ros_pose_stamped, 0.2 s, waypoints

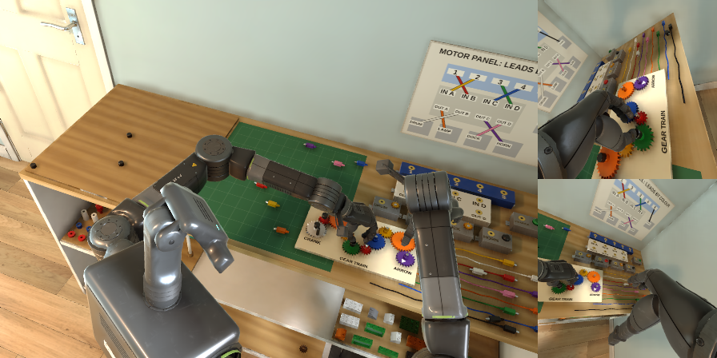R 563 -216 324, 0 0 -100, 100 0 0, 96, tips 15 -12 123, 21 106 124, 4 106 125, -13 107 122, -28 104 102. L 622 -54 61, 8 -5 -100, -84 53 -9, 19, tips 14 -30 123, 23 -65 126, 6 -64 125, -10 -40 66, -21 -39 60. Base. Camera -91 -409 1058, 48 50 -72, 75 -66 4
right_pose: {position: {x: 0.5627, y: -0.2163, z: 0.3237}, orientation: {x: -0.708, y: -0.707, z: 0.000, w: 0.001}}
right_gripper: {position: 0.0960}
right_thumb: {thumb_x: 0.0149, thumb_y: -0.0120, thumb_z: 0.1231}
right_index: {index_x: 0.0211, index_y: 0.1056, index_z: 0.1242}
right_middle: {middle_x: 0.0039, middle_y: 0.1063, middle_z: 0.1253}
right_ring: {ring_x: -0.0126, ring_y: 0.1067, ring_z: 0.1216}
right_little: {little_x: -0.0281, little_y: 0.1044, little_z: 0.1022}
left_pose: {position: {x: 0.6217, y: -0.0541, z: 0.0612}, orientation: {x: -0.483, y: 0.874, z: -0.041, w: 0.023}}
left_gripper: {position: 0.0192}
left_thumb: {thumb_x: 0.0144, thumb_y: -0.0304, thumb_z: 0.1231}
left_index: {index_x: 0.0232, index_y: -0.0647, index_z: 0.1255}
left_middle: {middle_x: 0.0058, middle_y: -0.0644, middle_z: 0.1254}
left_ring: {ring_x: -0.0098, ring_y: -0.0398, ring_z: 0.0663}
left_little: {little_x: -0.0215, little_y: -0.0387, little_z: 0.0597}
base: {forward: 0.0000, left: 0.0000, turn_left: 0.000}

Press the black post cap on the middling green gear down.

right_pose: {position: {x: 0.5662, y: -0.2172, z: 0.3229}, orientation: {x: -0.707, y: -0.707, z: 0.000, w: 0.002}}
left_pose: {position: {x: 0.6220, y: -0.0537, z: 0.0639}, orientation: {x: -0.483, y: 0.874, z: -0.037, w: 0.019}}
left_gripper: {position: 0.0219}
left_thumb: {thumb_x: 0.0164, thumb_y: -0.0274, thumb_z: 0.1251}
left_index: {index_x: 0.0232, index_y: -0.0650, index_z: 0.1255}
left_middle: {middle_x: 0.0058, middle_y: -0.0645, middle_z: 0.1253}
left_ring: {ring_x: -0.0098, ring_y: -0.0397, ring_z: 0.0663}
left_little: {little_x: -0.0213, little_y: -0.0386, little_z: 0.0597}
base: {forward: 0.0001, left: 0.0000, turn_left: 0.000}
